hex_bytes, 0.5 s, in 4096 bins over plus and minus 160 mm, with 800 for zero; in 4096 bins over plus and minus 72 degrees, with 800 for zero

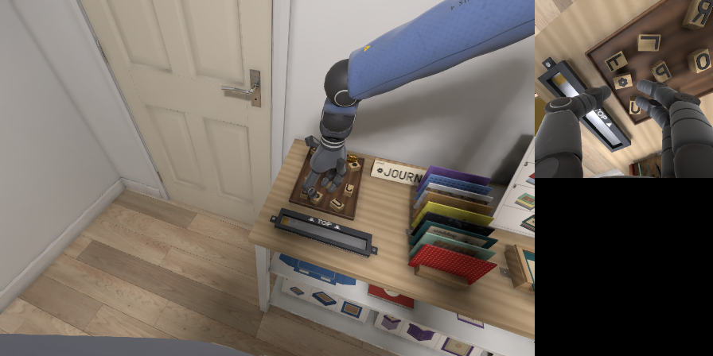R 164 596 507, 0 100 0, 81 0 58, 41, tips 0 -33 176, 15 31 178, -15 31 178. Base. Camera 664, 0 73 68, 100 0 0

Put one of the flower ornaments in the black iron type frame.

80181A941800800800BA6800800800800800800800800800800800800
